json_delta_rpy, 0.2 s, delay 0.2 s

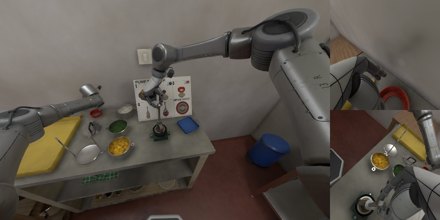R 596 26 258, 7 -33 -94, -18 92 -34, 0, tips 17 39 133, 26 60 135, 7 47 77, -11 44 69. L 810 537 65, 23 -5 -97, -20 -98 0, 101, tips 9 8 134, 26 -109 136, 6 -111 135, -11 -43 72. Base. Camera 143 0 604, 76 -2 -65, -2 -100 0

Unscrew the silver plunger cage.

{"right": {"position": {"x": -1.1, "y": -1.2, "z": 0.1}, "rotation": {"roll": -0.1, "pitch": -0.1, "yaw": 24.2}, "thumb": {"thumb_x": 0.6, "thumb_y": 1.0, "thumb_z": -0.7}, "index": {"index_x": -0.3, "index_y": 0.9, "index_z": 0.9}, "middle": {"middle_x": 0.0, "middle_y": 0.0, "middle_z": -1.2}, "ring": {"ring_x": 0.0, "ring_y": 0.0, "ring_z": -1.9}}}
